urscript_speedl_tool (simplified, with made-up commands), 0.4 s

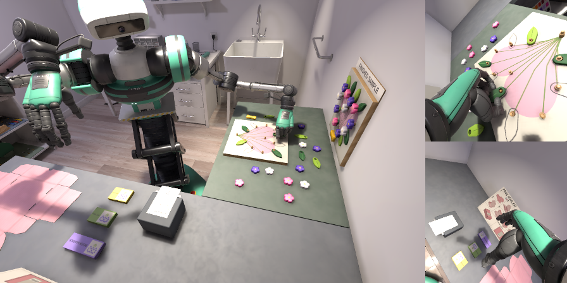R -380 276 408, 0 100 0, 19 0 -98, 96, tips 15 -12 123, 21 106 124, 4 106 125, -13 107 122, -28 104 102. L 287 641 769, 2 100 8, 33 -8 94, 12, tips 17 -28 107, 17 -64 108, 6 -45 63, -10 -43 56, -22 -42 51. Base. Camera 667, -4 65 76, 100 7 0

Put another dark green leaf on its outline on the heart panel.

right: speedl(in_tool([0.000, 0.000, 0.000, 0.00, 0.00, 0.00]), a=5)
right: rq_move(0)
right: set_thumb([0.000, 0.000, 0.000])
right: set_index([0.000, 0.000, 0.000])
right: set_middle([0.000, 0.000, 0.000])
right: set_ring([0.000, 0.000, 0.000])
right: set_little([0.000, 0.000, 0.000])
left: speedl(in_tool([0.003, 0.000, 0.007, 0.00, 0.00, 0.00]), a=5)
left: rq_move(255)
left: set_thumb([0.000, 0.000, 0.000])
left: set_index([0.000, 0.000, 0.000])
left: set_middle([0.000, 0.000, 0.000])
left: set_ring([0.000, 0.000, 0.000])
left: set_little([0.000, 0.000, 0.000])
set_base([0.000, 0.000, 0.000])
